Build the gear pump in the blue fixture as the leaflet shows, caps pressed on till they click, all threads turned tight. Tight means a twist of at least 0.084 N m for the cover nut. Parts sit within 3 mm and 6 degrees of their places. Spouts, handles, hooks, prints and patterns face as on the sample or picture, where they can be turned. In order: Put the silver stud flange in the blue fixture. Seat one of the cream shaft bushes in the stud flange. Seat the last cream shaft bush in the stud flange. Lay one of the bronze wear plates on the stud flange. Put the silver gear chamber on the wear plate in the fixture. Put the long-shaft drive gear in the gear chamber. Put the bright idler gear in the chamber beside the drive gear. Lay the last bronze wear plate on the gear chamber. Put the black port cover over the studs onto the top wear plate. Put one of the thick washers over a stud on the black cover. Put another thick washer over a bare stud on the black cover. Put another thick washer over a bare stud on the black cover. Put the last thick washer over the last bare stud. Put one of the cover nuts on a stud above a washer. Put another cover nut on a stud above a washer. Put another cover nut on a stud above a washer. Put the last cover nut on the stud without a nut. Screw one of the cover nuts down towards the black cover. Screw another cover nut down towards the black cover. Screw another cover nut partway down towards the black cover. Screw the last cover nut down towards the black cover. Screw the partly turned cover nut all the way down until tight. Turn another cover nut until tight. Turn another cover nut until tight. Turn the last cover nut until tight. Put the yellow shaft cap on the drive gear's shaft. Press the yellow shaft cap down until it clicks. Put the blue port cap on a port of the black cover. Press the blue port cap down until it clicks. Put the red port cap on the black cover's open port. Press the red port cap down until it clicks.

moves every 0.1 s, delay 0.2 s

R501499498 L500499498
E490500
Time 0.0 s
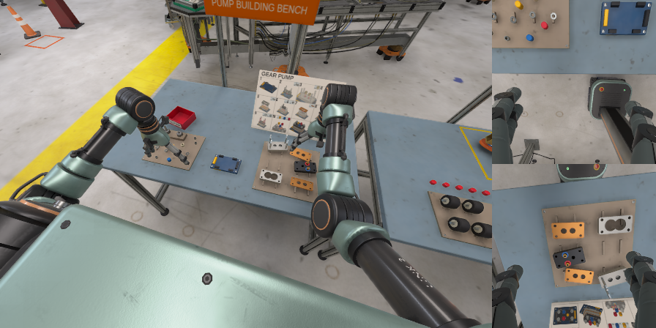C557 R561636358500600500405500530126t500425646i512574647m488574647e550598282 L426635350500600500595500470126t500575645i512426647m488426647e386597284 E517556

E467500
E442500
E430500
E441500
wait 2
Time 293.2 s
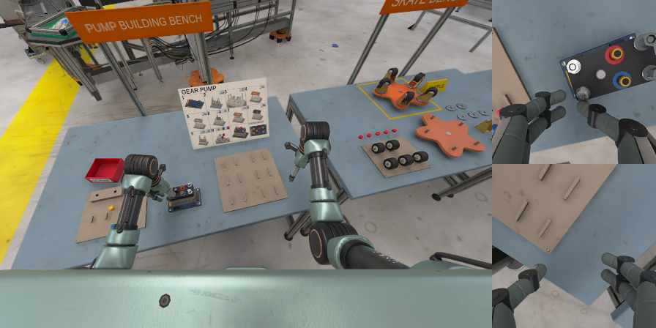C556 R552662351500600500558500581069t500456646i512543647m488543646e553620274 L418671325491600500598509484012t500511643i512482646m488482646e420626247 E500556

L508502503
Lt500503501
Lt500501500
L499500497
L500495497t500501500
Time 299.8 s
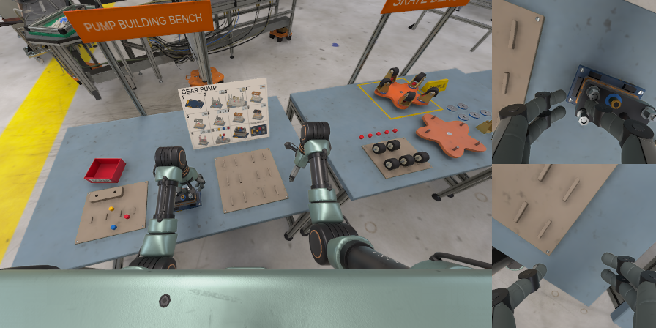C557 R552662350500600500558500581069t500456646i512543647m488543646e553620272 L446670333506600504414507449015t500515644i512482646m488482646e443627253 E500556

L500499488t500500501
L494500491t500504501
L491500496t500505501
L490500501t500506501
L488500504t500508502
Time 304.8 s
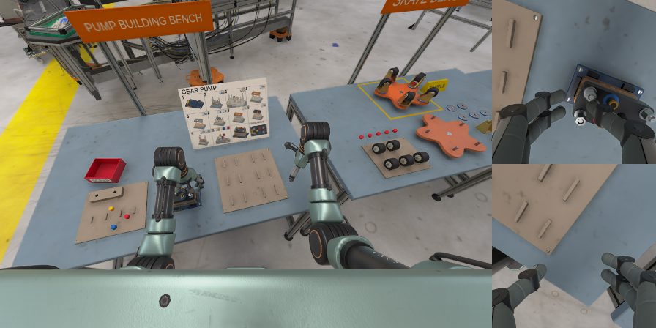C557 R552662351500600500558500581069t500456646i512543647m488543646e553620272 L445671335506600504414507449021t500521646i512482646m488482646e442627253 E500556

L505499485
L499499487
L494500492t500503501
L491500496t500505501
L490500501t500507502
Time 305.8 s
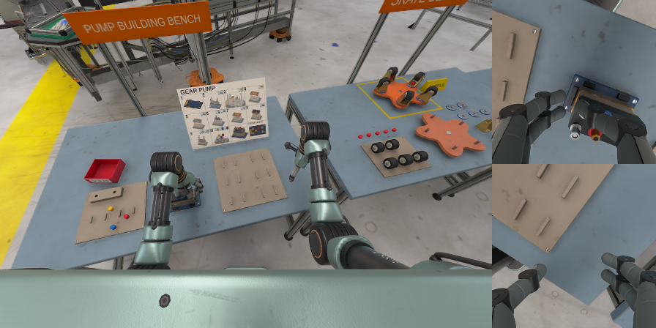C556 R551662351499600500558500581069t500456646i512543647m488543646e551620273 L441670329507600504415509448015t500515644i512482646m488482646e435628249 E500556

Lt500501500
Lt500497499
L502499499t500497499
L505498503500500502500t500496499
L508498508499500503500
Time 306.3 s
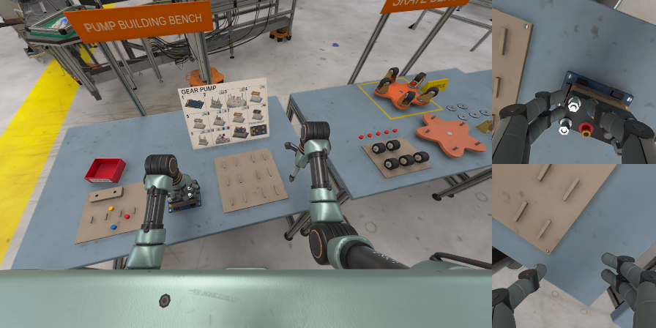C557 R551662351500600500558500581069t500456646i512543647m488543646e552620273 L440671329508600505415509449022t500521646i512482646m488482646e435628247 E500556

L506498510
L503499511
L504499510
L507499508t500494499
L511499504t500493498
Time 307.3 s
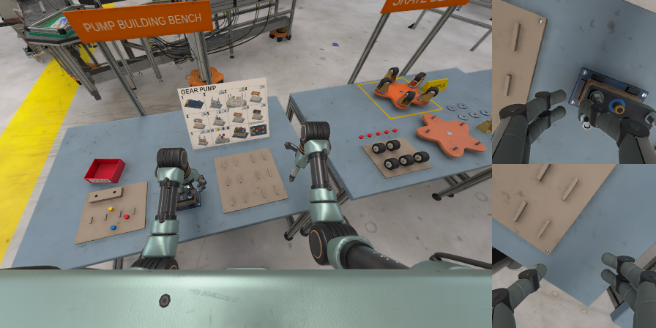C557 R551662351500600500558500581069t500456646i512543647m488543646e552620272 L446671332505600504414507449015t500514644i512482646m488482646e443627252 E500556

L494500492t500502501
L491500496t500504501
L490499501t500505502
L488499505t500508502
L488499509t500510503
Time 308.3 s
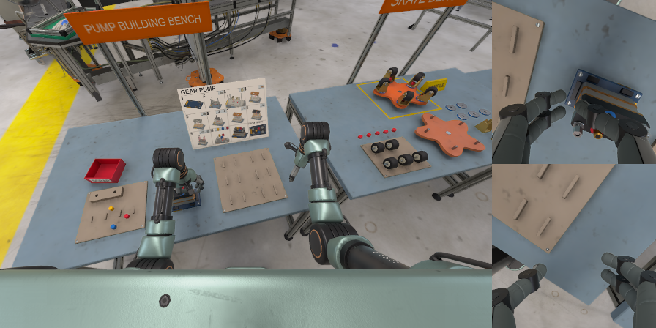C556 R551662352499600500558500581069t500456646i512543647m488543646e552620274 L444670334506600504415507448012t500512642i512482646m488482646e440627255 E500556

L504504496t500517505
L502504493
L499503492t500512503
L494501492t500509502
L490500494t500507501
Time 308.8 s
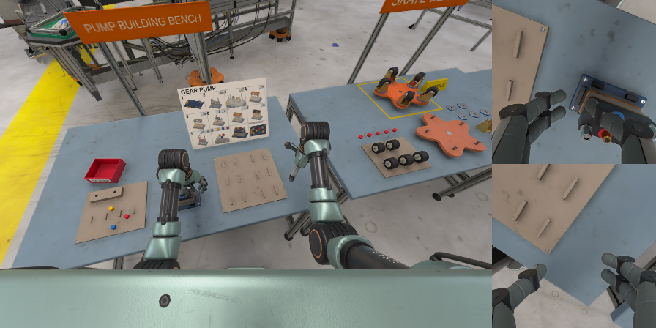C557 R551662351499600500558500581069t500456646i512543647m488543646e552620273 L447671331506600504415507448025t500524647i512482646m488482646e444627251 E500556

L488500496t500505500
L489499501t500496499
L490499503t500493499
L490500499501500499500t500492498
L490500494501500497500t500493498
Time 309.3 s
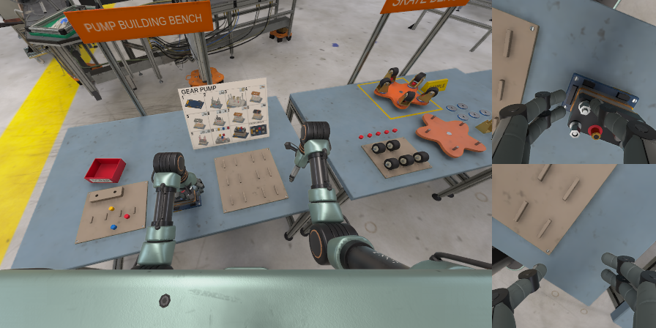C557 R552662351500600500558500581069t500456646i512543647m488543646e553620273 L443671330506600504415507448026t500526647i512482646m488482646e440627250 E500556

L493500493t500494498
hold
Lt500499500
hold
hold
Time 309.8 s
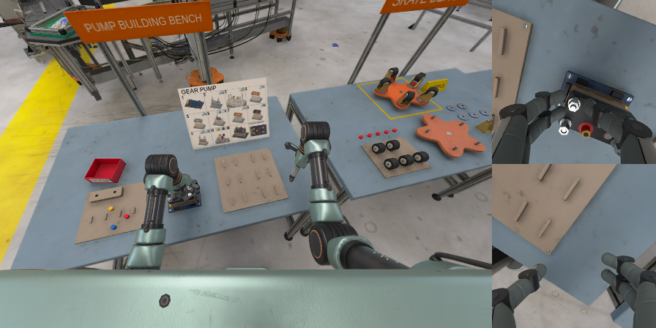C557 R552662351500600500558500581069t500456646i512543647m488543646e553620273 L440671329508600505415510448020t500519645i512482646m488482646e435628248 E500556

hold
L500494499
L499489499501499500500
L499487503501492500500
L498489506500483500500
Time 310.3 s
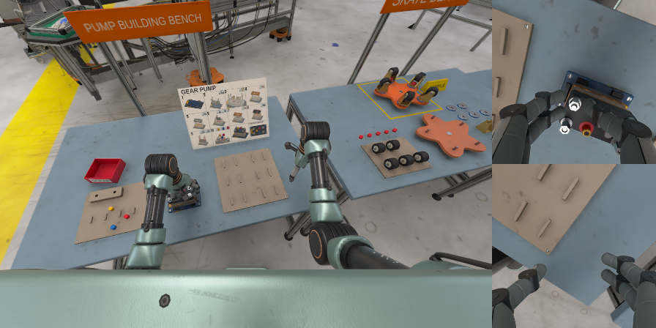C557 R551662351500600500558500581069t500456646i512543647m488543646e553620273 L440669329508600506416510447020t500519645i512482646m488482646e435628248 E500556

L498493511500470500500
L497497515500461500500
L497501514500460500500
L498503511501466500500
L499507506501480500500
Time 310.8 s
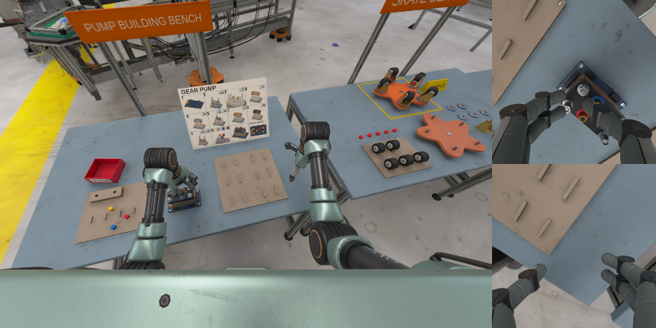C557 R551662351500600500558500581069t500456646i512543647m488543646e553620273 L439667335504600509451510413020t500519645i512482646m488482646e436627252 E500556

L500509503
L499507501500499500500
hold
hold
hold
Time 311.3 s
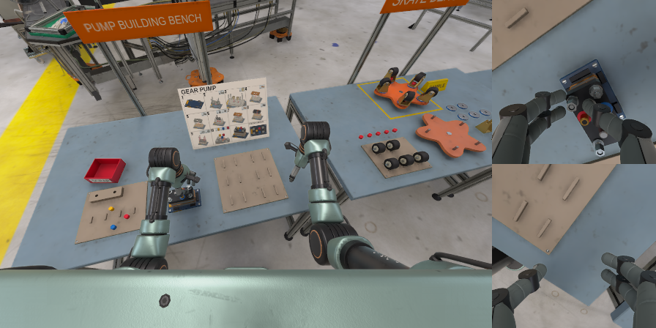C557 R551662351500600500558500581069t500456646i512543647m488543646e553620272 L438670337503599510468510406020t500519645i512482646m488482646e436627253 E500556

L502498506499500501500
L503497513497500501500
L500497514
L495498510
L495499509t500495499
L498499510
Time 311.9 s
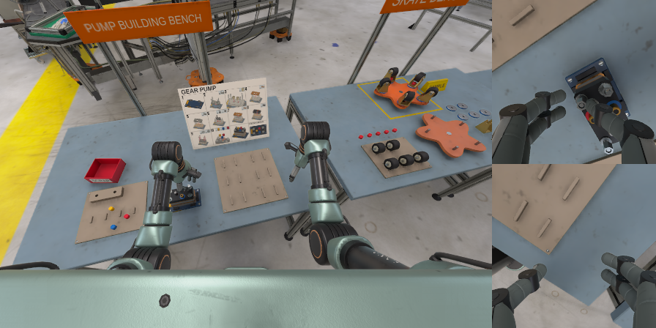C557 R551662351500600500558500581069t500456646i512543647m488543646e552620273 L438670342502600506467507406024t500524647i512482646m488482646e437625260 E500556

L504499509t500492498
L509499507
L514499503t500491497
L516499497t500492497
L514498491
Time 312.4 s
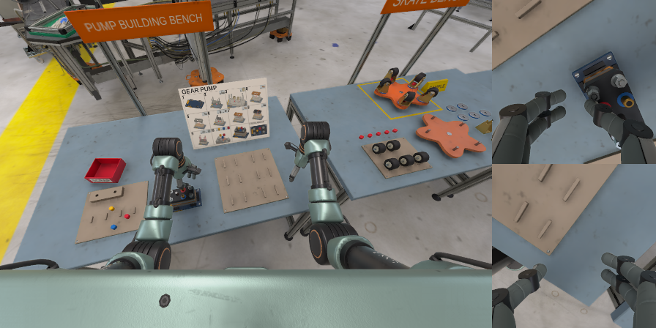C557 R552662351500600500558500581069t500456646i512543647m488543646e553620272 L440670345502600507467507406017t500516644i512482646m488482646e439624262 E500556

L507498489
L500499490t500503501
L495500491t500504502
L491500493t500506503
L487500496t500508503
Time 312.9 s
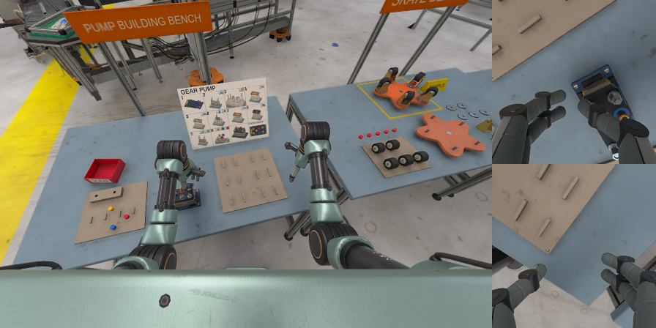C557 R551662351500600500558500581069t500456646i512543647m488543646e552620272 L442670341503600507467508406013t500512643i512482646m488482646e440625259 E500556

L485500500t500510503
L483501503t500513504
L484503507t500514504
L486504509t500515505
L491505508t500516505
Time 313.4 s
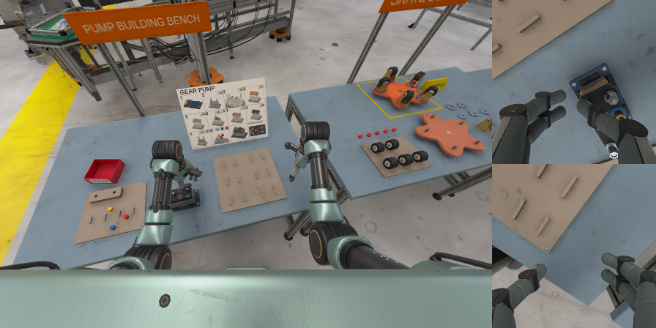C556 R551662351499600500558500581069t500456646i512543647m488543646e550620273 L439668343503600507468508406013t500512643i512482646m488482646e435625261 E500556

L495505505t500517505
L499505500t500517504
L506503494t500514503
L508502489
L508502485
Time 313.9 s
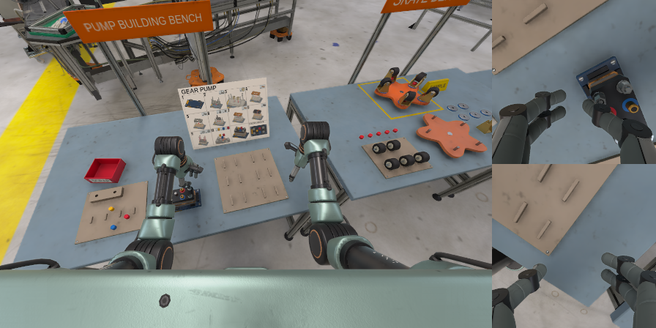C557 R552662350500600500558500581069t500456646i512543647m488543646e553620272 L441669345502600508467508406021t500520646i512482646m488482646e440624262 E500556

L503503484
L496504486t500512503
L489504489
L484503493
L486500501t500504501
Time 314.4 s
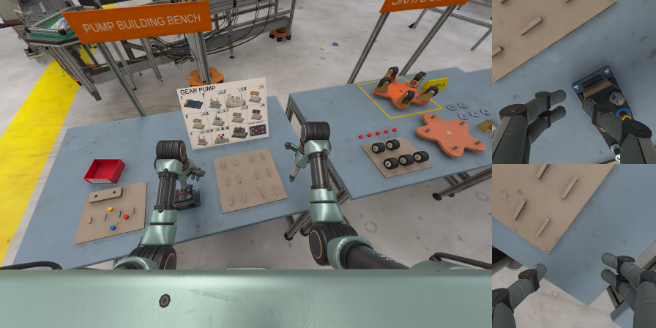C557 R551662350499600500558500581069t500456646i512543647m488543646e551620272 L440670341502600507468507406027t500526648i512482646m488482646e439626258 E500556

L490499505t500493498
L496499508t500490497
L501499509t500490497
L506499508t500492498
L509498506t500492498
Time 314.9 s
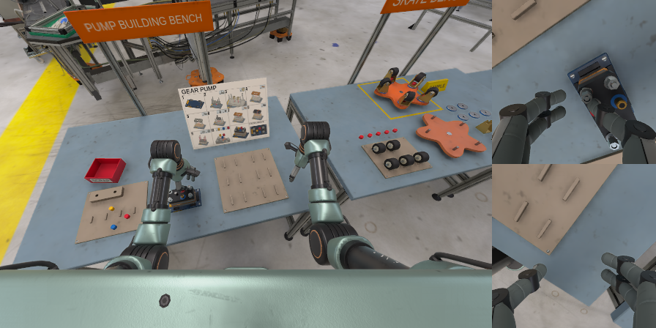C557 R551662351500600500558500581069t500456646i512543647m488543646e553620273 L437670344502600507467507406026t500525647i512482646m488482646e436625261 E500556

L513498502t500491498
L516499498t500490498
L515499494t500491498
L512499491t500493498
L506499489
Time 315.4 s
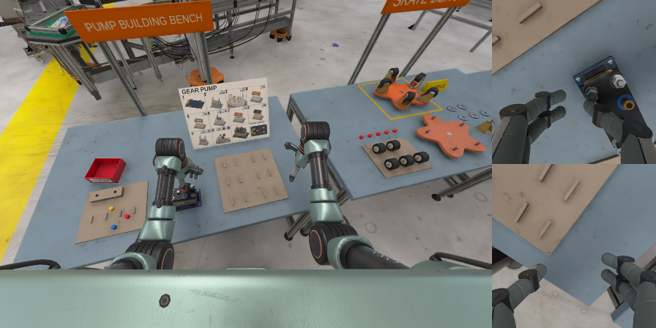C557 R552662351500600500558500581069t500456646i512543647m488543646e553620272 L441670344501600507467507406019t500518645i512482646m488482646e441625261 E500556

L501499489
L497500491t500499500
L495500493t500501500
L497501490501500499500t500503501
L500501486503500498500t500504501
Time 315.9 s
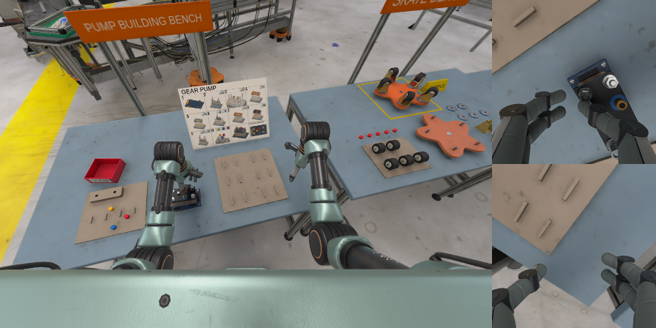C557 R552662351500600500558500581069t500456646i512543647m488543646e553620272 L439670341501600507467507406014t500514644i512482646m488482646e439626258 E500556

L503501487t500504501
L504500493t500504501
Lt500502501
hold
hold
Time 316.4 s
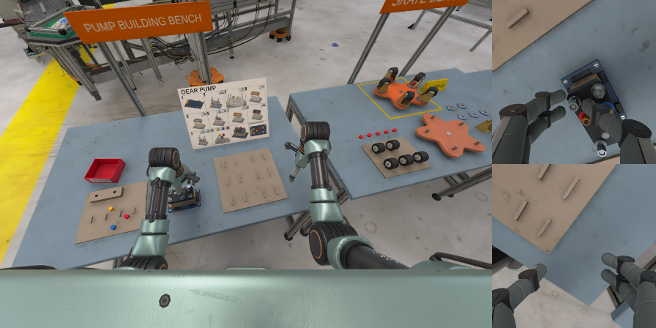C557 R551662351500600500558500581069t500456646i512543647m488543646e552620273 L438670338503599510467510406020t500519645i512482646m488482646e436627254 E500556

hold
L499499498
L499499498
hold
hold
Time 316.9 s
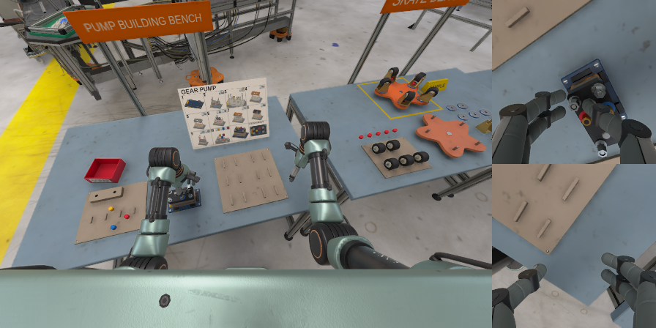C557 R551662351500600500558500581069t500456646i512543647m488543646e553620273 L438671338503599510467510406020t500519646i512482646m488482646e436627253 E500556

hold
L501498505498500501500
L502497511497500501500
L499497512
L495498510
L495499509
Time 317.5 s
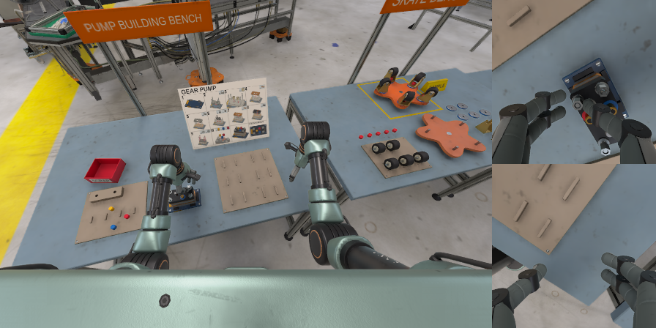C557 R551662351500600500558500581069t500456646i512543647m488543646e553620273 L438670341502600507467507406023t500522646i512482646m488482646e437626259 E500556

L499499510t500494498
L505499508
L510499506t500493498
L513498501t500494498
L513499496500499500500t500497499
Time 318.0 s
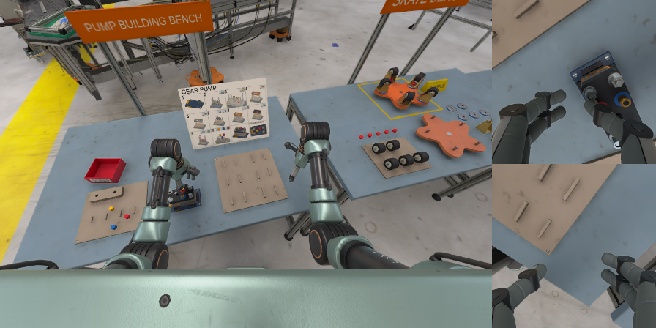C557 R552662351500600500558500581069t500456646i512543647m488543646e553620273 L438670345502600507467507406021t500521646i512482646m488482646e438624262 E500556

L511499491
L506499489t500502501
L500500489t500504501
L495500490t500505502
L491500493t500507502
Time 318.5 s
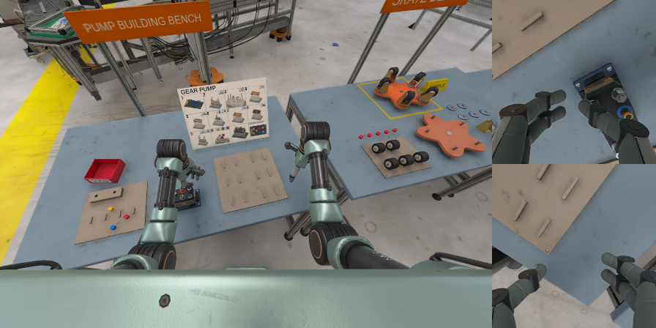C557 R551662351500600500558500581069t500456646i512543647m488543646e552620272 L442670342502600507468508406014t500513643i512482646m488482646e440625260 E500556

L487500496t500509503
L484501500t500511504
L482501503t500513504
L483503506t500515505
L485504508t500517505
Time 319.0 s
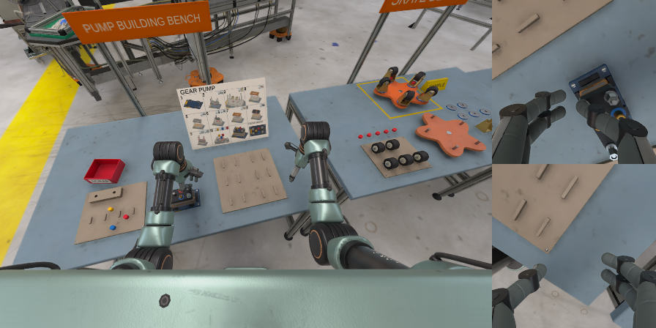C557 R551662351499600500558500581069t500456646i512543647m488543646e551620273 L439669342503600507468508406012t500511642i512482646m488482646e436625260 E500556

L491505507t500518505
L497505504t500519505
L506504498t500516504
L510501493t500514503
L512501488t500512503
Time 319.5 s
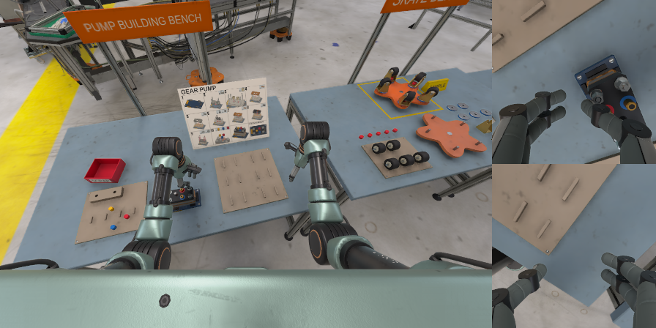C557 R552662350500600500558500581069t500456646i512543647m488543646e553620272 L439670346502600507468507406021t500521645i512482646m488482646e439624262 E500556

L510503486t500511503
L503504485t500510503
L496503488t500507502
L491504490t500507502
L488504493
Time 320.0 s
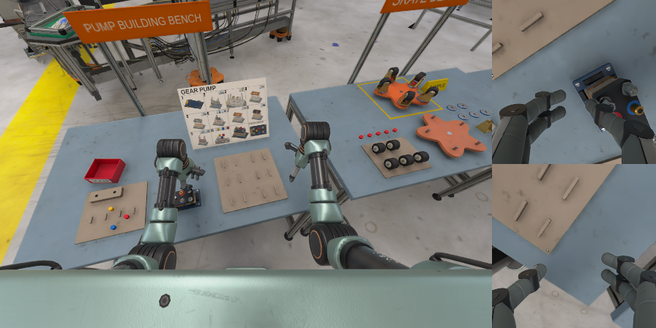C557 R551662351499600500558500581069t500456646i512543647m488543646e552620272 L441669343502600508468508406023t500522646i512482646m488482646e440625259 E500556

L487504497t500510502
L490503501t500510502
L494502505
L498500507t500507501
L504500506t500505501
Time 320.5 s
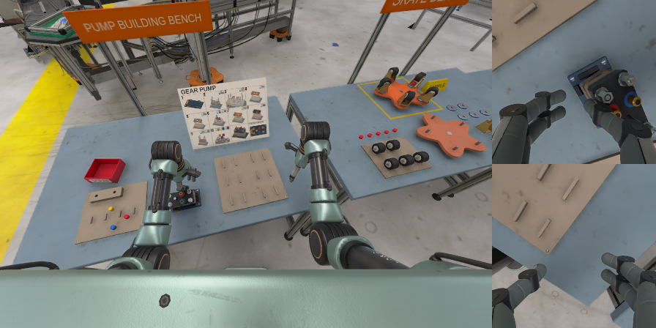C557 R552662351500600500558500581069t500456646i512543647m488543646e553620272 L437670343502600507468507406024t500523647i512482646m488482646e437625260 E500556

L508499504t500503500
L511499499t500502500
L512499495t500501500
L513500490t500500501
L512501488t500499500
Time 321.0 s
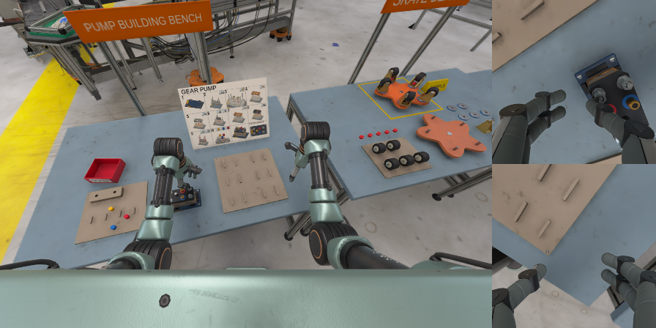C557 R552662350500600500558500581069t500456646i512543647m488543646e553620272 L439670345501600507467507406025t500524646i512482646m488482646e440624262 E500556

L508502487
L503502487
L498503490
L495503492
L496504488501500499500t500507502
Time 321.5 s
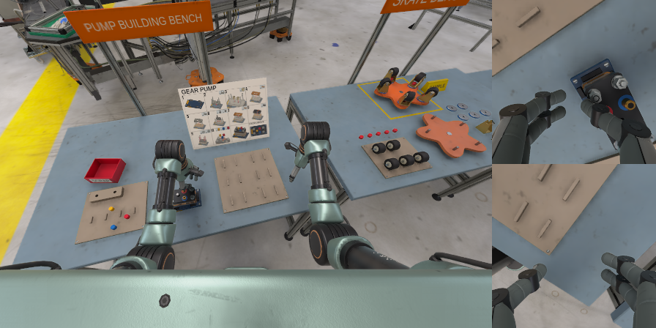C557 R552662351500600500558500581069t500456646i512543647m488543646e553620272 L440669342501600508467508406017t500516644i512482646m488482646e439625259 E500556

L499504484502500498500t500508503
L500504485t500510503
L500504490500499499500t500513505
L502505494
L505504497500500499500t500505502
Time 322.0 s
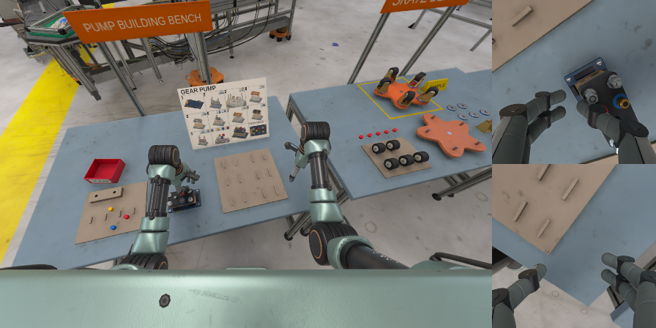C557 R552662351500600500558500581069t500456646i512543647m488543646e553620273 L437669338502599510467510406016t500516644i512482646m488482646e436627254 E500556

Lt500497499
hold
hold
hold
L500498505498500500500
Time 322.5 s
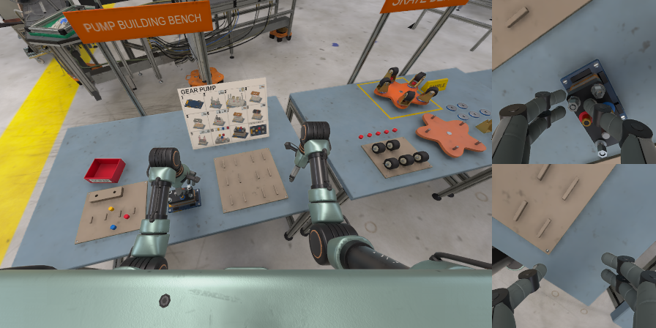C557 R551662351500600500558500581069t500456646i512543647m488543646e552620272 L438671338503599510467510406021t500520646i512482646m488482646e436627253 E500556

L502497511497500501500
L499497513
L496499510
L496499509t500495499
L499499510t500494498
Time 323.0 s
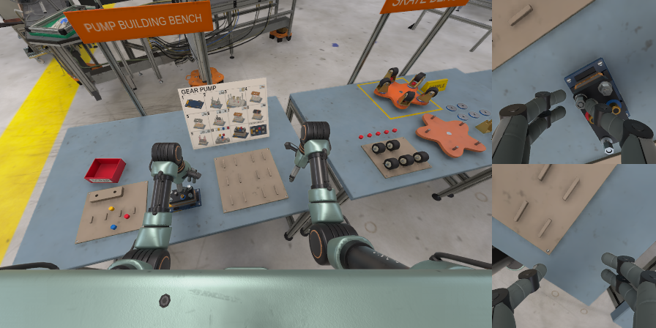C557 R551662351500600500558500581069t500456646i512543647m488543646e552620273 L437670342502600506467507406025t500524647i512482646m488482646e436625259 E500556

L504499509t500492498
L509499507
L513498502t500492498
L514499497
L511499491500499500500
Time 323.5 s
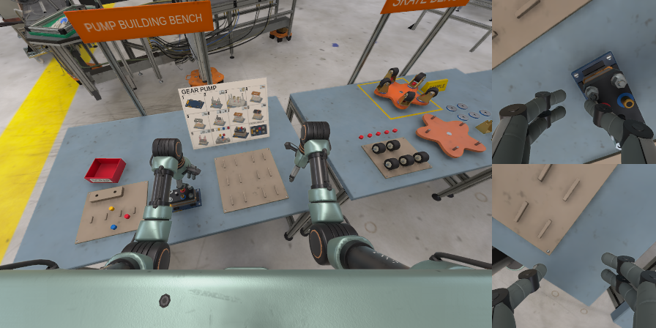C557 R552662351500600500558500581069t500456646i512543647m488543646e553620272 L439670345502600507467507406018t500517645i512482646m488482646e439624262 E500556

L506499489
L500499489t500502500
L495500491t500504501
L491500493t500506502
L487500497t500508503
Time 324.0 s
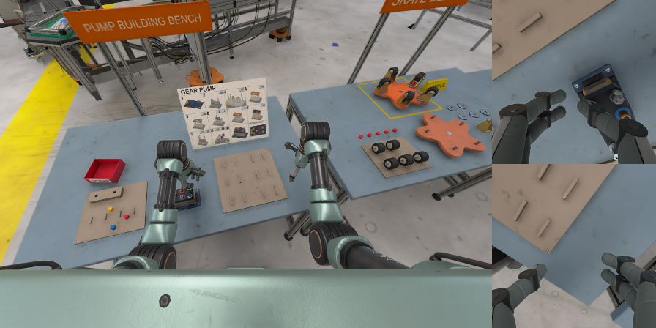C557 R551662351500600500558500581069t500456646i512543647m488543646e552620272 L442670342502600507468508406012t500512643i512482646m488482646e440625259 E500556

L485500500t500511504
L483501503t500513504
L484502506t500515505
L487504508t500516505
L495504506t500517505
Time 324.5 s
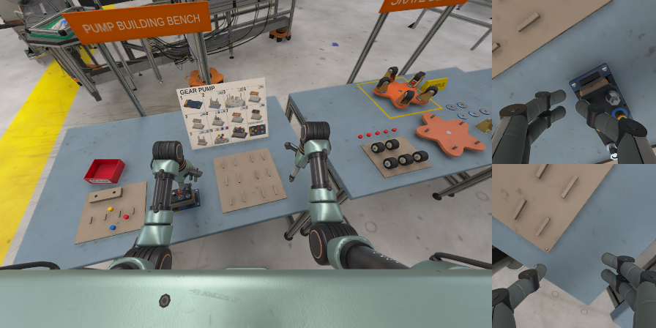C557 R551662351499600500558500581069t500456646i512543647m488543646e551620273 L438669343503600508468508406011t500511642i512482646m488482646e435625261 E500556

L504503502t500517505
L511500498t500513503
L514500494
L513502490
L510503487t500506501
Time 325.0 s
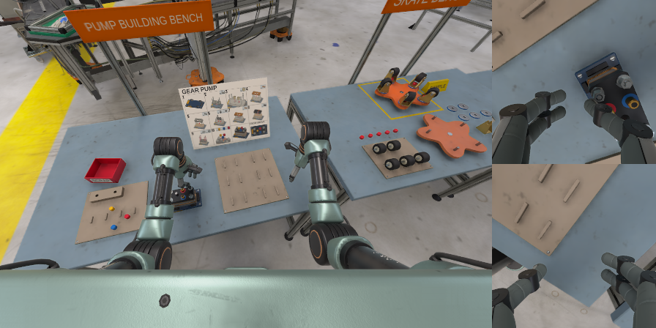C557 R552662350500600500558500581069t500456646i512543647m488543646e553620272 L439670346501600507468507406024t500523646i512482646m488482646e440624262 E500556

L503502487t500505501
L499502488t500499500
L494503490t500499500
L490503493
L489502498
